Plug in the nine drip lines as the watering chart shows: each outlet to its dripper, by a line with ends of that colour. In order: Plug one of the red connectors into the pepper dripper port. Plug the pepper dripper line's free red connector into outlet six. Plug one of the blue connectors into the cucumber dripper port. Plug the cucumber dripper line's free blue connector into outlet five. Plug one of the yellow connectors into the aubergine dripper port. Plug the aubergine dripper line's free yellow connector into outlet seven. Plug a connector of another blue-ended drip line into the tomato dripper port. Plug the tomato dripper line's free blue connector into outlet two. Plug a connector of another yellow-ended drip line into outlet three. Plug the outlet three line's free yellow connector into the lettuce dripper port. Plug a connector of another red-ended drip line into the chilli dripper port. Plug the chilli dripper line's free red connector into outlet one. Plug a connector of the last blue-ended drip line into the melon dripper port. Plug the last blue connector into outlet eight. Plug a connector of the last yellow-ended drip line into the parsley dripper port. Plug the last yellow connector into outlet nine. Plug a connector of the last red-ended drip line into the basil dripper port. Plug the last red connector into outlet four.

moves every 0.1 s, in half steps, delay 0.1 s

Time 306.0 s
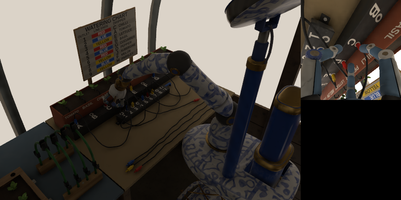C538 R449729539464589529429454553048t500470646i526515647m469519647e528633479

R610480464490462465500m504497500
R612484474493462464500
R610490493496464466500
R609500511499468465500
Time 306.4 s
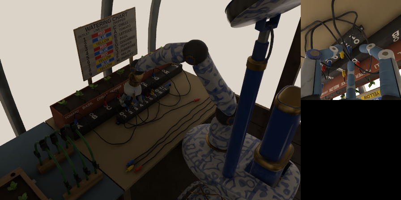C538 R473724530480597515408476532044t500470646i526515647m474515647e542623479

R608512533502470464500
R607518551504472465500
R604522559505474466500
R605522562506476465500
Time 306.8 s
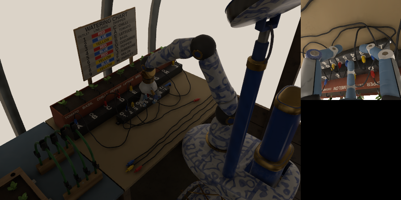C538 R497726537500599514400499509044t500470646i526515647m474515647e548620483

R605524562507478463500
R605524562507478463500e473514510
R605524562506478462500e468518512
R605524562503476463500e467520518
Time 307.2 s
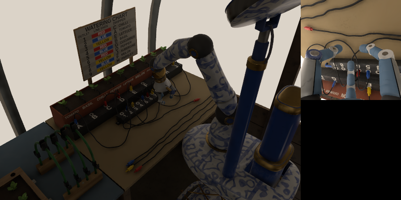C538 R521732550522595521403524491044t500470646i526515647m474515647e545622486

R603526561503476463500
R600528559500476463500
R591534554498478467500
R583538549497480473500
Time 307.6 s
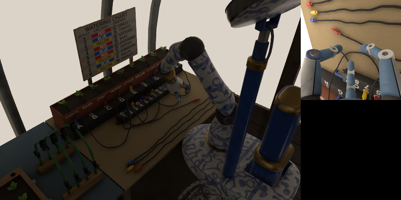C538 R544737563542586527417549474044t500470646i526515647m474515647e538627492

R567538540496484479500
R552538530497488485500
R535530520499492490500
R521518512498494495500
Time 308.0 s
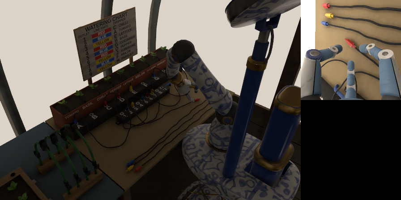C538 R559746572552580530429560463044t500470646i526515647m474515647e531634500

R510508506
R503502502
R500500500500500500500
hold
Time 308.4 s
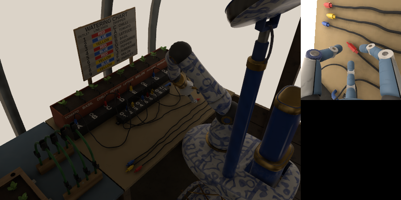C538 R562748574553579531432562460044t500470646i526515647m474515647e529636502

R501500503t500502500i497498500m502499500
R506504506t500504500i495497500m504498500
R511510509500502500500t500504500
R514516512t500504500i495497500m504497500
R517522514500502500500t500504500i495497500m504497500
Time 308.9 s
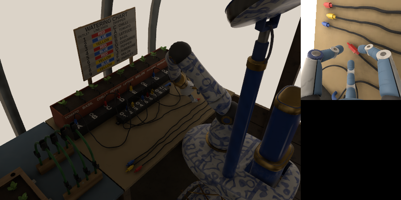C538 R563749575553579531431562461037t500473646i522513647m477513647e529637504

R515522511500502500500t500504500i495497500m504497500
R506522506t500504500i495497500m504498500
R502516501t500504500i495497500m504498500
R500512500t500504500i495497500m504498500
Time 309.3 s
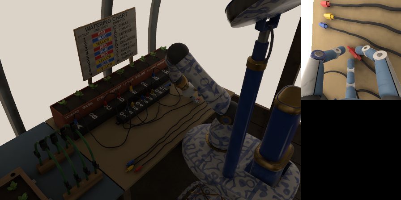C538 R566754577554579530431562462026t500478646i517510647m481510647e527641508

Rt500504500i495497500m504498500
Rt500504500i495498500m504499500
Rt500504500i500501500m500502500
Rt500504500
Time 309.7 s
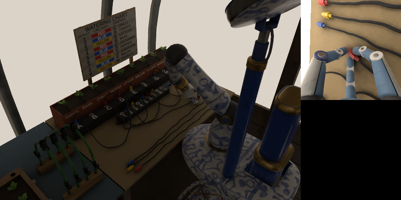C538 R566756577554579530431562462016t500483646i513506647m485507646e526642508

Rt500504500
Rt500504501i500502500
Rt500504500
Rt500503498i494498497m505499498
Rt500504497i491496496m507497497
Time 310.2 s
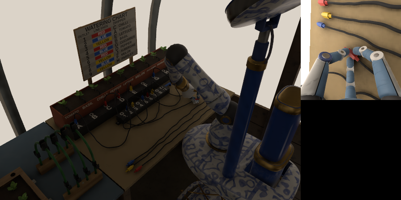C538 R566756577554579530431562462013t500488647i513506646m484507646e526642508

Rt500505497i491496496m509497497
Ri492497497
Ri493499498
hold
Ri493499497m508497497
Rm508498497
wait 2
R500494500
R498482499500502500500
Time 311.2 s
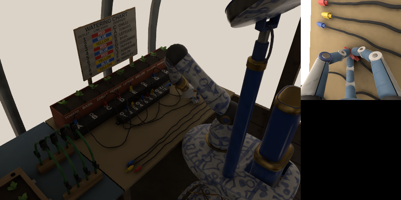C538 R566756577554579530431562462009t500490646i511504646m486506646e526642508

R490464494502506505500m505499498
R476448489504510514500t500502499i493498497m506499497
R460434482508514523500i492497496m507498497
R443424475511520529500t500503498i491497495m508497496e558438446
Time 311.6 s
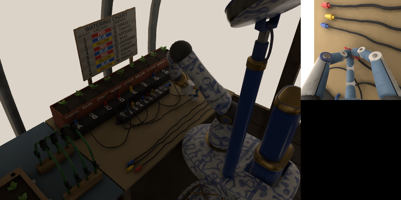C538 R563748576551581529427559466005t500493644i510504645m488505645e532636505

R429422467512524536500t500504498i490496495m509497496
R420428464511526541500i489496494m510496495
R413440460510524543500t500505497i488496493m511496494
R405452457509522544500t500505497i486495492m512495493
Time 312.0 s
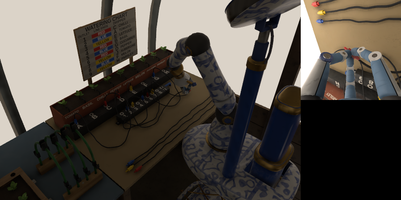C538 R547732569533590530409538484004t500494644i510503645m488505645e547622492

R399464454508522546500t500506497m513495493
R395476454506520547500t500506497i485494491m514494492
R391482452501518547500t500507496i484493490m515494491
R390484451498516547500t500507496i483493490m516493491
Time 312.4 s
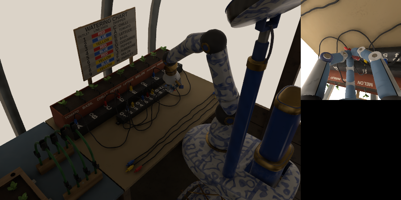C538 R524723559506594532400506502003t500495643i510503645m488505645e559616485

R390484451497516546500t500508495i482492488m517493489
R390484451495516545500t500509495i481492488m518492489
R390486451493518544500i480491487
R390486451494520543500
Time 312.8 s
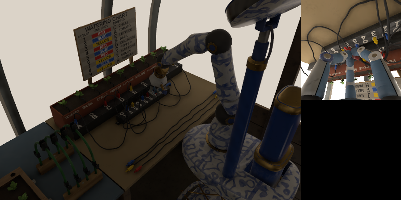C538 R500720548478592532405473515003t500495643i510503645m488505645e562615483

R390486451493524540500
R391488452493526540500e463510472
R404502459494526538500
R418518470498528536500
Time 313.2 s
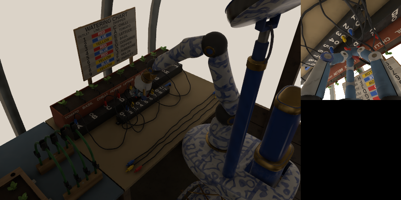C538 R475716538458584533422447533002t500496643i510503645m488505645e556617479

R440540484500530532500
R457558494500530528500
R475572504503528523500
R486576508506526517500
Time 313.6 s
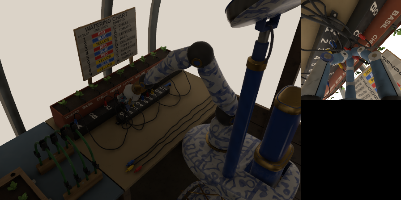C538 R461724534448574543445432549002t500496643i510503645m488505645e542623471

R492566509506520513500
R496552507507516508500
R500536504505510503500t500509494i479491486m519491488
R499520502503506499500
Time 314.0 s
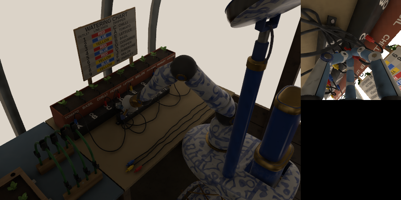C538 R459738536449566555461425554002t500496643i510503645m488505645e528634465

R499510502
Rt500509495
hold
hold
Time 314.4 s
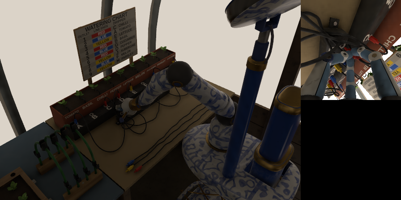C538 R458740536451566557463425554002t500497642i510503646m488505645e525637463

R502504501500500504500
R503506502498500508500
R503506502498500508500
R503508499498500508500
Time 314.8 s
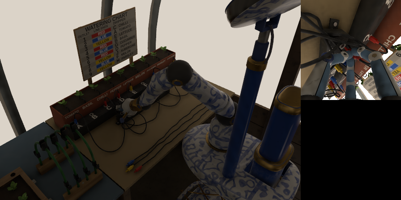C538 R459741536449564557465424555002t500497642i510503646m488505645e525636465

R503510499
R502510501
R500508500
R500508500
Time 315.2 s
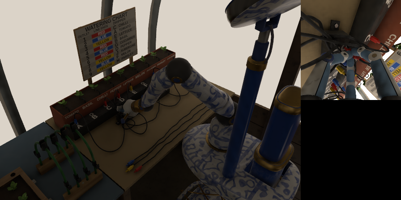C538 R459743536446563556468423555002t500497642i510503646m489505645e525636468

hold
hold
hold
R500506500
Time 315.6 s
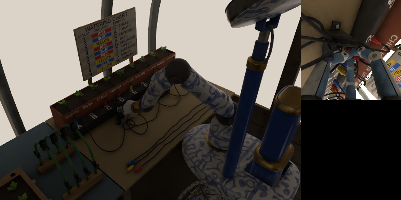C538 R459743536446563556468423555002t500497642i510503646m488505645e524637468

R500510500
R500512500
R500514500
R500512500
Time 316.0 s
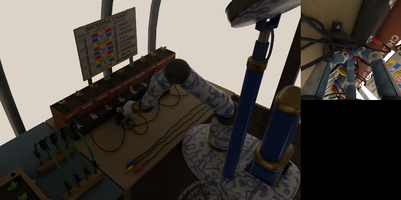C538 R459744536446563556468423555001t500498642i510504646m489506645e524637468

hold
hold
R500504500i479490486
R502500501t500502499i484493491m513492492
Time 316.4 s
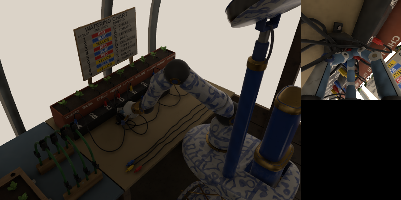C538 R459745536446562556468423555001t500498642i510504646m489506645e523638468

R502494501495498493500t500492502i496500497m504498498
R500488500490496485500t500485504i504505500m497503501
R499476502486496476500t500486504i505506501m496504502
R497468505483494470500i505507502m495504502
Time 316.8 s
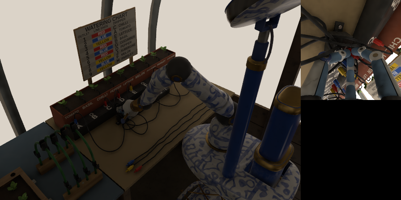C538 R459744536450570552461429558010t500488645i512505645m488506645e525636469

R495476509481494469500i505505501m495504502
R495490513484494472500i503503500m496503501
R498496508491496483500i502502500
Ri500500501
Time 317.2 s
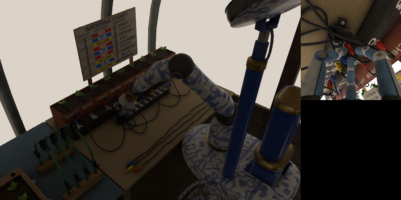C538 R459740537465584541445446564021t500482647i517510646m485508646e527634471

R499500502i499499500
hold
hold
Ri494496499m507496498
